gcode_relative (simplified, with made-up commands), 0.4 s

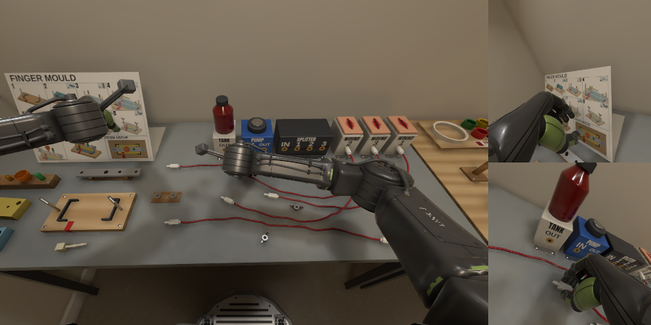R 499 10 40, 2 8 -100, 94 -33 0, 8, tips 15 35 124, 26 57 125, 4 59 125, -12 56 122, -28 54 110. L 536 366 219, 45 7 -89, -56 -75 -35, 25, tips 15 -27 124, 21 -66 125, 4 -67 125, -12 -67 121, -27 -69 109. Base. Head 0 50. Camera 102 3 573, 64 0 -77, 0 -100 0

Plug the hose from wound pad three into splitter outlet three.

T1 G91 G1 X-20.4 Y-21.6 Z74.9 A1.1 B1.3 C-4.8 S0.0
T2 G91 G1 X-0.7 Y-0.3 Z0.5 A0.0 B0.0 C0.0 S25.1
